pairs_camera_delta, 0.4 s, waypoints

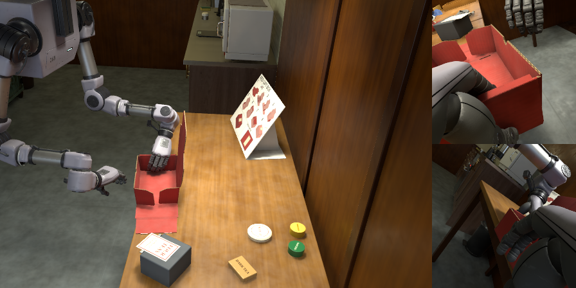R -402 163 1585, 12 62 77, 38 -75 55, 44, tips 15 17 124, 23 76 126, 5 76 125, -13 76 122, -34 77 109. L -279 96 1774, -39 85 36, -8 -42 90, 6, tips 17 -37 123, 21 -57 125, 5 -57 124, -12 -58 121, -30 -56 110. Base. Camera 1763, 5 -87 -49

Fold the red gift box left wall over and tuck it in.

R: position x=-2 y=+0 z=+0 rotation rx=-0.2 ry=-0.1 rz=+0.0 grip=-1 thumb thumb_x=+0 thumb_y=+0 thumb_z=+0 index index_x=+0 index_y=+0 index_z=+0 middle middle_x=+0 middle_y=+0 middle_z=+0 ring ring_x=+0 ring_y=+0 ring_z=+0 little little_x=+0 little_y=+0 little_z=+0 | L: position x=-11 y=+8 z=+4 rotation rx=-0.1 ry=-3.6 rz=+2.4 grip=-6 thumb thumb_x=-1 thumb_y=-3 thumb_z=-1 index index_x=+0 index_y=+1 index_z=-1 middle middle_x=+0 middle_y=+2 middle_z=+0 ring ring_x=+0 ring_y=+0 ring_z=+0 little little_x=+0 little_y=+1 little_z=+0 | base forward=+0 left=+0 turn_left=+0.0
